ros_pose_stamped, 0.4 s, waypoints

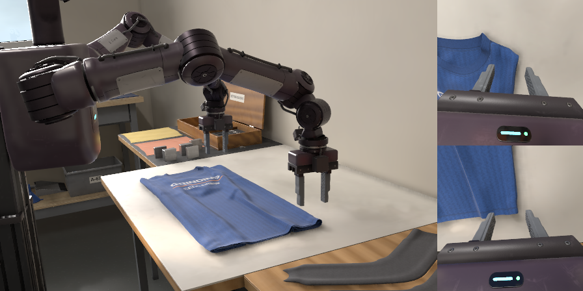R 635 -136 889, -5 -1 -100, 99 16 -5, 55. L 502 469 893, -6 -2 -100, 98 21 -6, 55. Base. Camera 238 -1248 1307, 15 96 -22, 98 -17 -8
right_pose: {position: {x: 0.6347, y: -0.1360, z: 0.8890}, orientation: {x: -0.647, y: -0.762, z: 0.019, w: 0.016}}
right_gripper: {position: 0.0548}
left_pose: {position: {x: 0.5016, y: 0.4687, z: 0.8925}, orientation: {x: -0.629, y: -0.777, z: 0.023, w: 0.017}}
left_gripper: {position: 0.0547}
base: {forward: 0.0000, left: 0.0000, turn_left: 0.000}

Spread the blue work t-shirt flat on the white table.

right_pose: {position: {x: 0.6316, y: -0.1357, z: 0.8966}, orientation: {x: -0.797, y: -0.604, z: 0.015, w: 0.012}}
left_pose: {position: {x: 0.5010, y: 0.4678, z: 0.9192}, orientation: {x: -0.657, y: -0.754, z: 0.019, w: 0.014}}
base: {forward: 0.0001, left: -0.0001, turn_left: 0.000}
